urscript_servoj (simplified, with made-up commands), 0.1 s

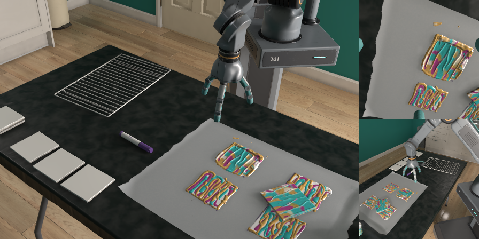R joints 36 41 98 -14 48 -82, 478 -304 157, -1 -1 -100, 82 57 -1, 142, tips 0 -82 147, 71 41 147, -71 41 147. Torso joints 526. Camera 1498 -569 839, -81 10 -58, 12 99 2
servoj([0.6222, 0.7179, 1.7158, -0.2374, 0.8316, -1.4340])
rq_move(0)
set_thumb([0.000, -0.082, 0.147])
set_index([0.071, 0.041, 0.147])
set_middle([-0.071, 0.041, 0.147])
set_torso([0.526])

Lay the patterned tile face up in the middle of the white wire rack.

servoj([0.5642, 0.7553, 1.6624, -0.2404, 0.8549, -1.1758])
